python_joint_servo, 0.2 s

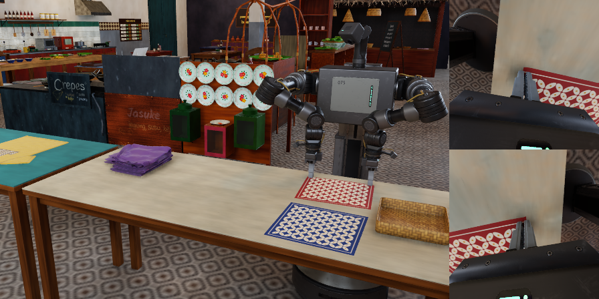R joints 94 13 -122 127 -62 -15 107, 358 -132 13, 0 0 -100, -100 -5 0, 4. L joints 90 14 -118 129 -68 -17 115, 345 130 13, 0 0 -100, 100 5 0, 4. Torso joints 715. Base. Camera 2173 256 689, -87 -40 -29, -42 91 0
right.servo_j([1.634, 0.230, -2.129, 2.222, -1.085, -0.268, 1.860])
right.gripper.move(0.004)
left.servo_j([1.576, 0.236, -2.054, 2.257, -1.184, -0.291, 2.014])
left.gripper.move(0.004)
torso.move(0.715)
base.move(0.000, 0.000, 0.000)

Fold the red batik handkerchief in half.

right.servo_j([1.631, 0.233, -2.131, 2.215, -1.083, -0.270, 1.849])
right.gripper.move(0.000)
left.servo_j([1.572, 0.235, -2.056, 2.250, -1.184, -0.291, 2.009])
left.gripper.move(0.000)
